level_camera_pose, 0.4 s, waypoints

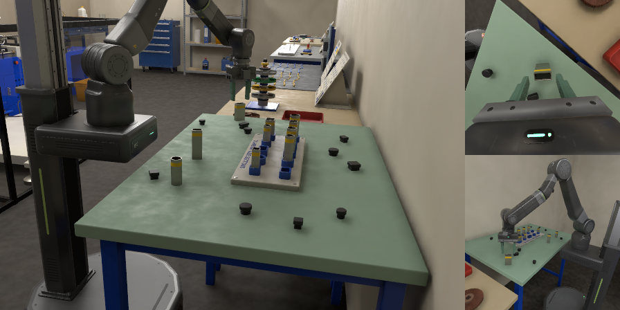R 42 336 1646, 0 100 0, 87 0 50, 56. Base. Camera 431, 1 33 94, 100 -3 0
R510584661500600500587500550056 B500500500

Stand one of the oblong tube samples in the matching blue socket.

R510594661500600500587501549056
